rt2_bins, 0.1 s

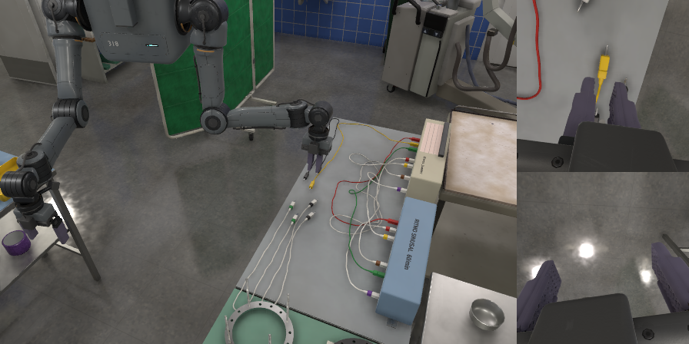R 585 -149 101, 0 0 -100, 0 -100 0, 94. L 123 603 85, 14 -3 -99, -23 -97 0, 18. Base. Camera 1233 643 996, -75 -16 -65, -19 98 -3

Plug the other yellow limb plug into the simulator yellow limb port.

0 128 128 128 128 128 128 0 128 128 124 128 128 128 205 128 128 128
